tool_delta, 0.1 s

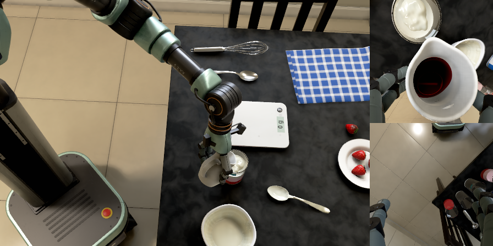R -252 780 -170, 0 100 0, 74 0 67, 126, tips 0 -75 146, 12 74 147, -12 74 147. L 86 1020 394, -3 92 -39, 45 -33 -83, 65, tips 0 42 146, 12 -40 147, -12 -40 147. Camera 1182, 0 89 46, 100 0 0

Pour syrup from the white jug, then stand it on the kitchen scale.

R501500500500500500500 L500513498496496489485t500475495i500520497m500521497
